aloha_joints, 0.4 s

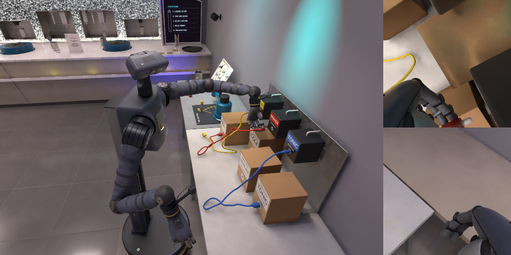R joints -17 21 41 135 25 -101 46, 327 -452 155, 13 28 -95, 51 -84 -18, 44, tips 15 17 124, 24 76 125, 6 76 125, -10 40 66, -22 39 59. L joints 85 39 -79 70 99 -77 143, 675 176 290, 35 -81 -48, 22 -43 88, 13, tips 15 -30 125, 23 -56 126, 5 -58 125, -13 -56 122, -28 -53 110. Torso joints 813. Base. Camera 405 -936 1015, -11 82 -56, 99 13 0
[1.486, 0.683, -1.378, 1.215, 1.731, -1.345, 2.504, 0.13, 0.015, -0.030, 0.125, 0.023, -0.056, 0.126, 0.005, -0.058, 0.125, -0.013, -0.056, 0.122, -0.028, -0.053, 0.110, -0.292, 0.367, 0.724, 2.358, 0.442, -1.768, 0.809, 0.46, 0.015, 0.017, 0.124, 0.024, 0.076, 0.125, 0.006, 0.076, 0.125, -0.010, 0.040, 0.066, -0.022, 0.039, 0.059, 0.813, 0.000, 0.000, 0.000]

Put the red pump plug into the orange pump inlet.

[1.513, 0.616, -1.405, 1.057, 1.763, -1.355, 2.417, 0.00, 0.017, -0.056, 0.116, 0.020, -0.040, 0.120, 0.004, -0.054, 0.123, -0.012, -0.050, 0.121, -0.028, -0.053, 0.109, -0.292, 0.367, 0.726, 2.360, 0.444, -1.769, 0.808, 0.46, 0.015, 0.017, 0.124, 0.024, 0.077, 0.125, 0.006, 0.076, 0.125, -0.010, 0.040, 0.066, -0.021, 0.039, 0.059, 0.813, 0.000, 0.000, 0.000]
